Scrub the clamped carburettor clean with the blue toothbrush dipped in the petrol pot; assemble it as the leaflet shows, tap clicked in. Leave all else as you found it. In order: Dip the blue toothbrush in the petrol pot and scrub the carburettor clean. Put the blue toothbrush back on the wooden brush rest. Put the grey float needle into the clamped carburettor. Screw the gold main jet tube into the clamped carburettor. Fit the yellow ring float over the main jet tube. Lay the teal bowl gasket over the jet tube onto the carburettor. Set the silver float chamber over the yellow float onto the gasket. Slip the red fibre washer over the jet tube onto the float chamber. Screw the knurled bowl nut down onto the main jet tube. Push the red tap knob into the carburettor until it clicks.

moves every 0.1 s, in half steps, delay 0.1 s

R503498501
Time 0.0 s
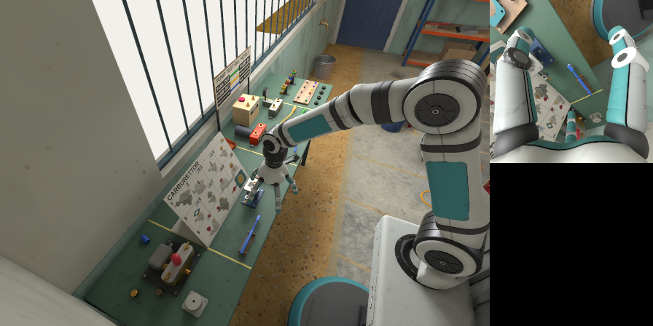C547 R522683392500600500460500408158t500410647i585472647m553573647r447573647l415472647e582555343

B502497500
B508489500
R501500502 B516478500
B524468500
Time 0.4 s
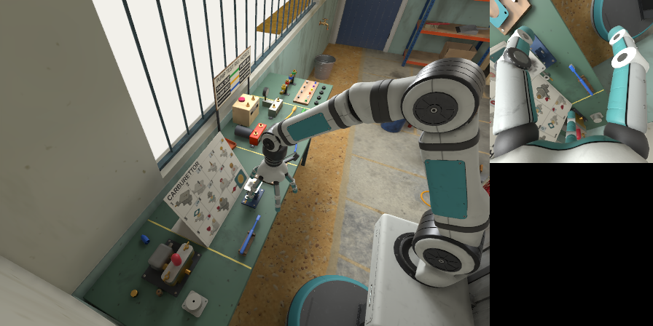C547 R521683397500600501460501408158t500410647i585472647m553573647r447573647l415472647e581555349

B530460500
B535454501
B537451501
B537451500
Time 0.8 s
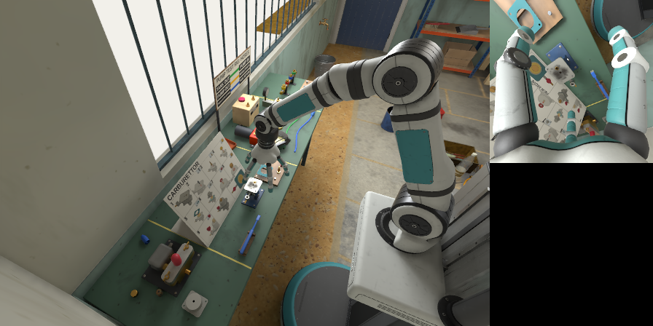C547 R515683421500600500460500408158t500410647i585472647m553573647r447573647l415472647e575555372

B535453500
B532457501
B527464501
B520473500
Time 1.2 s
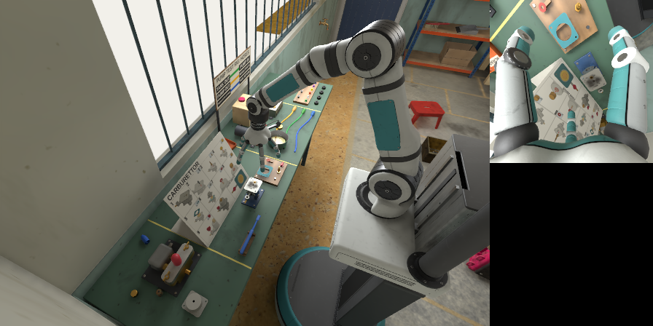C547 R509684445500600500460500408158t500410647i585472647m553573647r447573647l415472647e570555395

B513483500
hold
hold
hold
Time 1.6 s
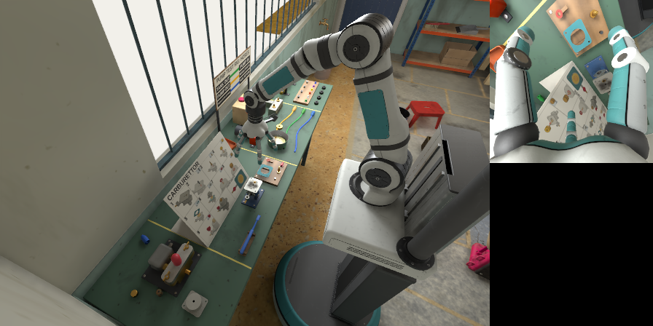C547 R508683449500600500460500408158t500410647i585472647m553573647r447573647l415472647e569555400

hold
hold
hold
hold
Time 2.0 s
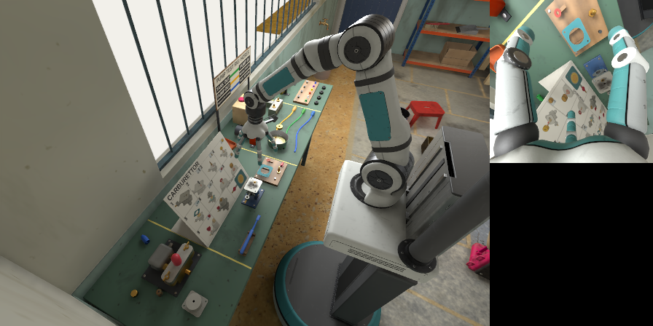C547 R508683449500600500460500408158t500410647i585472647m553573647r447573647l415472647e569555401

hold
hold
Ri505499498l495499498
Ri513496493l487496493
Ri519494489l481494489
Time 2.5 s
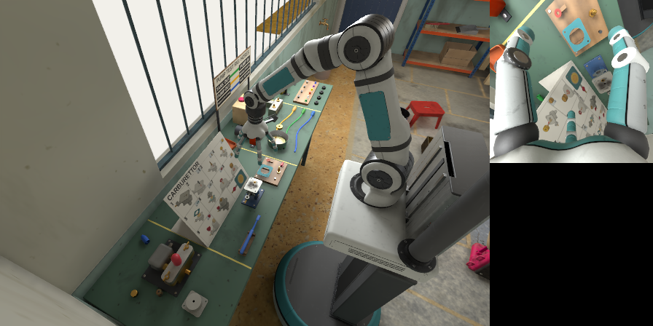C547 R508683449500600500460500408158t500410647i588472646m553573647r447573647l412472646e569555401

Ri518494489l482494489
Ri513496491l487496491
Ri510497492l490497492
hold
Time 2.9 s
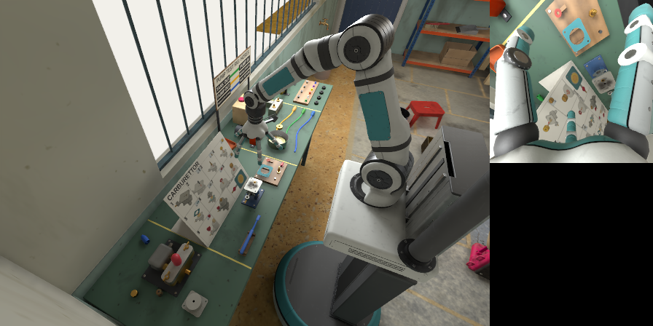C547 R508683449500600500460500408158t500410647i608465634m553573647r447573647l392465634e569555401

Ri504499496l496499496
R502500499t500502500i502499497m499499500r501499500l498499497
R500502488500508500500t500505500m497496500r503496500
R498506473501516502500t500508500m495493500r505493500
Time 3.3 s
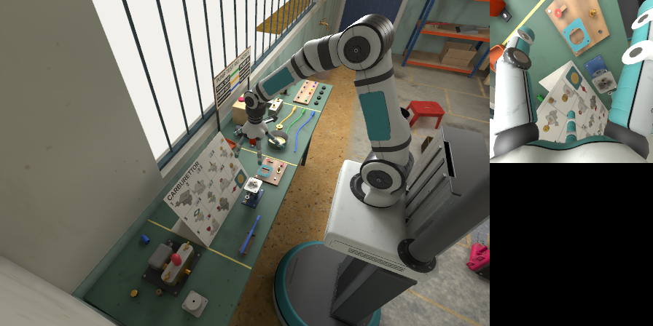C547 R508684449500600500459500409158t500411647i611464630m552572647r448572647l389464630e569555400

R498508462502520503500t500510500m494492500r506492500
R497508457501524502500t500510500m494492500r506492500
R496510455501526502500t500508500m494492500r506492500
R495510456501526502500t500506500m494491500r506491500
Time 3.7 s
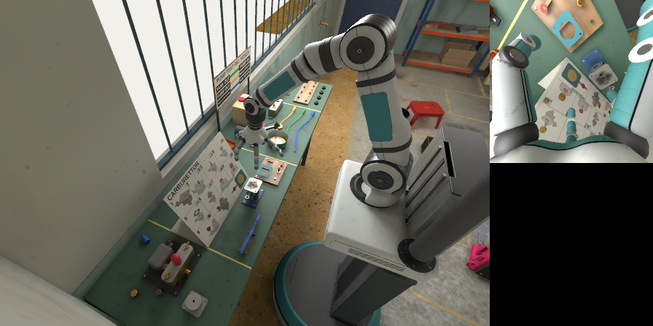C547 R507686441499600501445501417137t500424647i612464629m545562647r455562647l388464629e569554397

R495510456502524503500t500505500m494491500r506491500
R496510455502524503500t500506500m494491500r506491500
R496510455501526502500t500507500m494491500r506491500
R497510457501526502500t500507500m493491500r507491500
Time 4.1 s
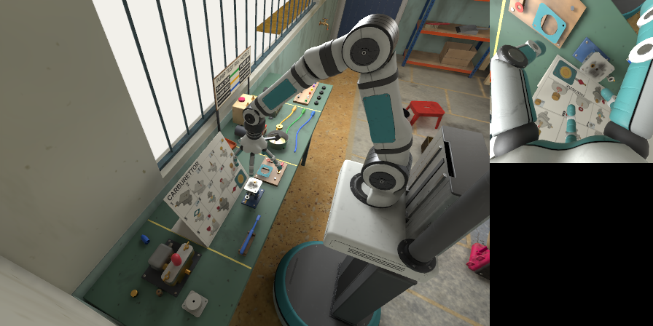C547 R505688431498600503430501429115t500431647i612464629m538552647r462552647l388464629e568553393

R496510458501526502500t500508500m493491500r507491500
R496512455501524502500t500508500m493491500r507491500
R496510455502524503500t500508500m493491500r507491500
R496510455501526502500t500508500m493490500r507490500
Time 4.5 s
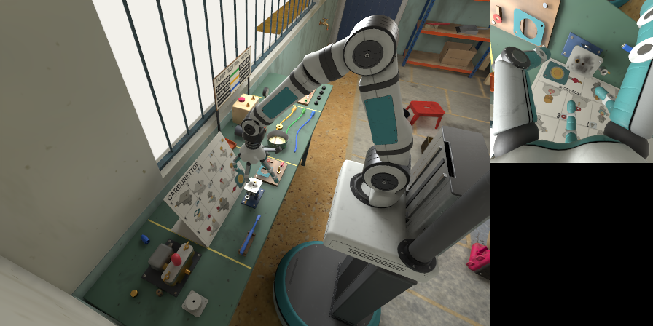C547 R504691421497600505417501444091t500441647i612464629m530541647r470541647l388464629e567553389

R496510458501526502500t500509500m493490500r507490500
R496512458501524502500t500510500m493490500r507490500
R497510457501526502500t500511500m493490500r507490500
R496510455501526502500t500511499m493490499r507490499
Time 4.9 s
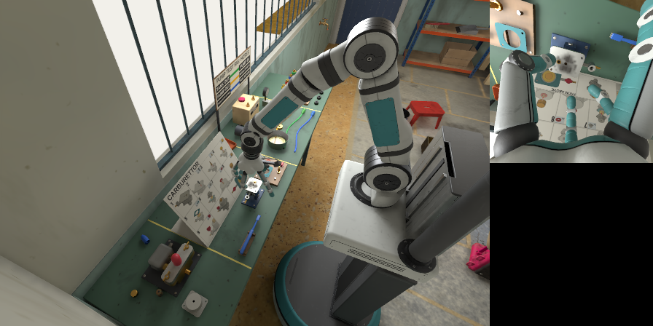C547 R502694411497600507408500461065t500452647i612464629m522530647r478530647l388464629e565553386

R496510455503524501500t500511499m493490499r507490499
R497510457503524501500t500511500m496495500r504495500
R496510458501526502500t500511500m497496500r503496500
R496510458501526502500t500511500m497497500r503497500
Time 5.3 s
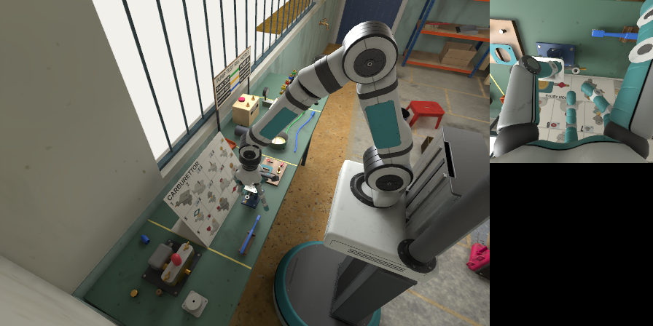C547 R501696402498600510402500480041t500466647i612464629m515520647r485520647l388464629e563554382

R497510457503526501500t500511500m498497500
R496510455503526501500t500504498i500500501m497496498r503496498l500500501
R495510456501526502500t500513493i499500502m491488493r509488493l501500502
R496510458501526502500t500502500i500500501m500499500r500499500l500500501
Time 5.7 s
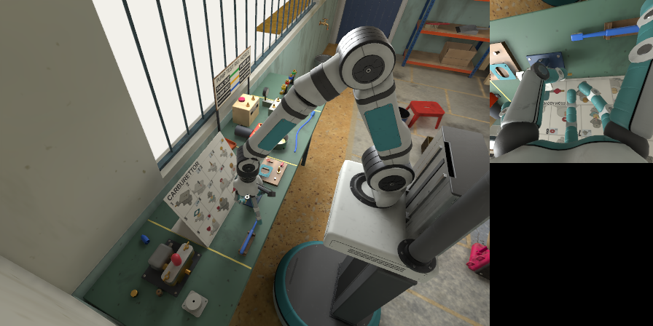C547 R500699392500599512400500500027t500477645i613463628m512516646r488516646l387463628e559555378

R497510457502524499500t500504499i498501502m498497499r502497499l502501502
R497510457502524499500t500512494i497501503m494492494r506492494l503501503
R496510458503526501500t500498502i501500499m503504502r497504502l499500499
R496510458503526501500t500499501i501499498m501501501r499501501l499499498
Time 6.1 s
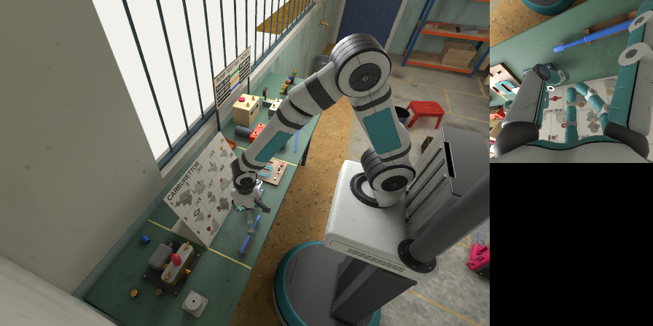C547 R498702382503599514402500519007t500488641i610464632m507509642r493509642l390464632e556557373

R495510456502524499500t500491506i503499497m505508505r495508505l497499497
R496510458500524500500i503499497l497499497
R498508466500520500500i503499498l497499498
R500504477500516500500i504499496l496499496
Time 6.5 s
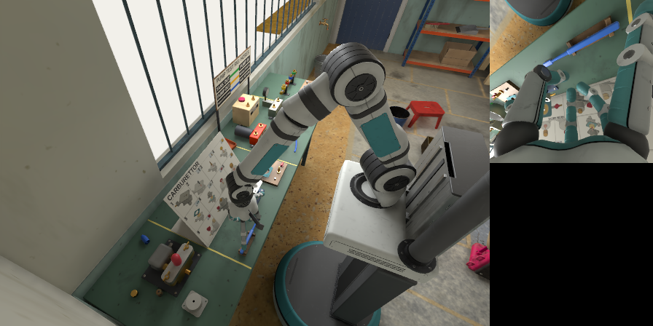C547 R497704373506599515407500537024t500480646i610464631m511516646r489516646l390464631e552560369

R502502487i502499498r499501500l498499498
R501500497500502500500
hold
R503498501
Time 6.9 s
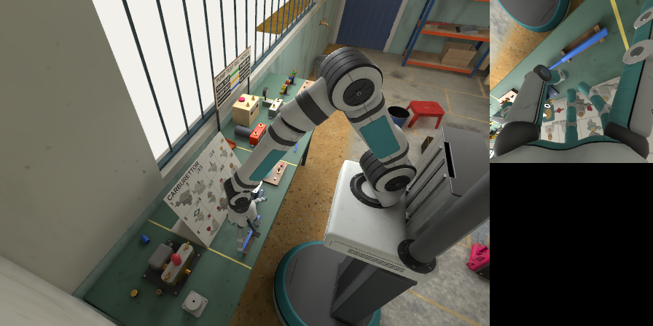C547 R497705370507599515409500542026t500479647i613463629m512516647r488517646l387463629e551560368

hold
hold
R504496502
hold
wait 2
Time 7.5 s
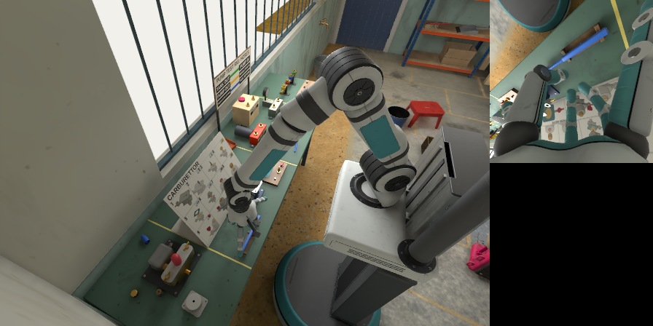C547 R497705370507599514409500542026t500479647i613463629m512516647r488517646l387463629e552560368

R508514490
R514534480
R517548474
R518554475
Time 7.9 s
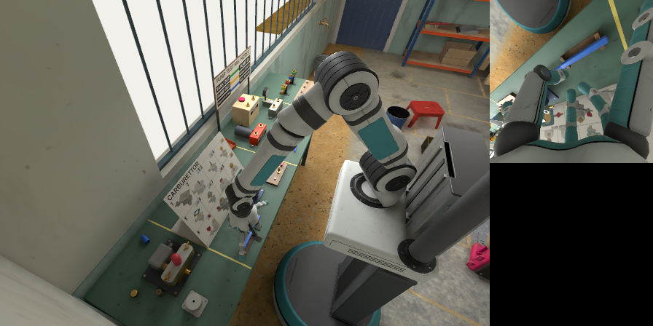C547 R499711367507599515409500542026t500479647i613463629m512516647r488517646l387463629e548563366

R513548483
R508538493
R503532498
R504528500
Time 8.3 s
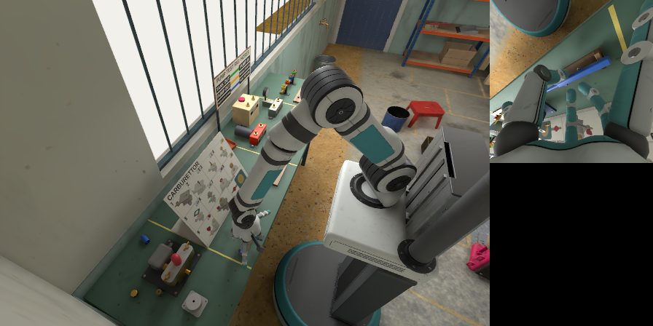C547 R500721364507599515409500542026t500479647i613463629m512516647r488517646l387463629e542568363

R503516501
hold
hold
Rt500503500m499499500r501499500
R503498501t500506500m497496500r503496500
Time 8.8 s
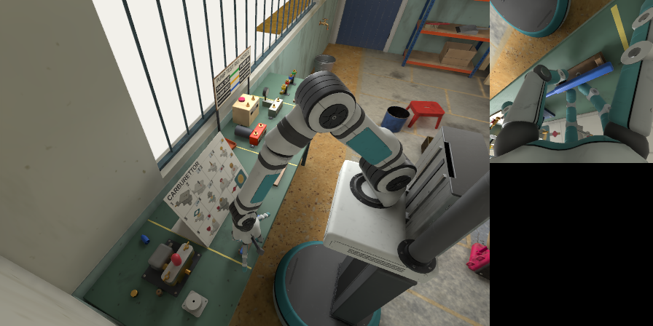C547 R500723364507599514409500542026t500479647i613463629m512516647r488517646l387463629e540570363

hold
Rt500506500m497496500r503496500
Rt500506500m497495500r503496500
Rt500506500m497495500r503496500
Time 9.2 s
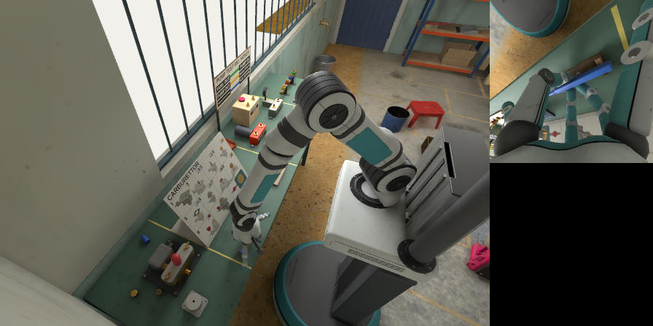C547 R500723364507599514409500542015t500486647i613463629m509512647r490513647l387463629e540570363

Rt500502499m499499499r501499499
Rt500514491i498501502m493490492r507490493l502501502
Rt500526480i496502504m486481483r513481484l504502504
Rt500533472i493503506m482475477r517475478l507503506
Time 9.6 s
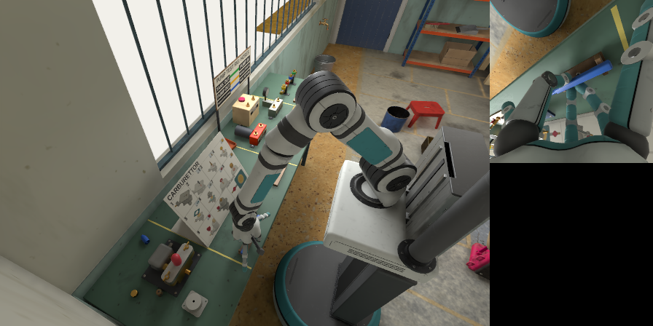C547 R500723364507599514409500542010t500489647i612463630m507511646r492511646l388463630e540570363

Ri493502506m484475478l507502506
Rt500530474i494502505l506502505
Rt500530475i494502505l506502505
Ri494502505l506502505
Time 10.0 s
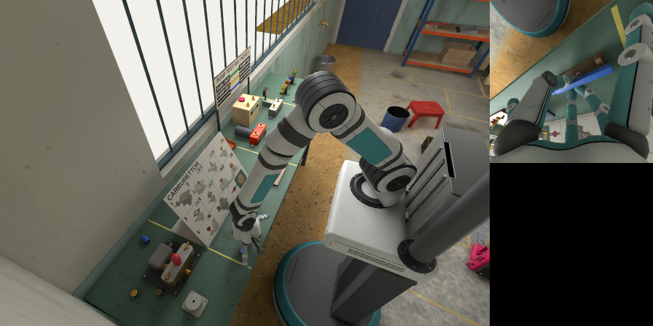C547 R500723364507599514409500542008t500490645i605466636m506511646r493511645l395466636e540570363

hold
R503494501
R503474501
R503448501498500501500
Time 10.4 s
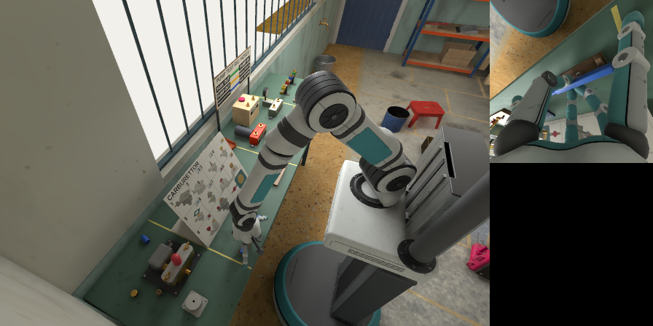C547 R500722364507599515409500542008t500490645i600468640m506511646r493511645l400468640e542568363

R504420507495500503500m486474478r515475479
R510404517490500503500
R520410541487500506500
R533428566487500506500
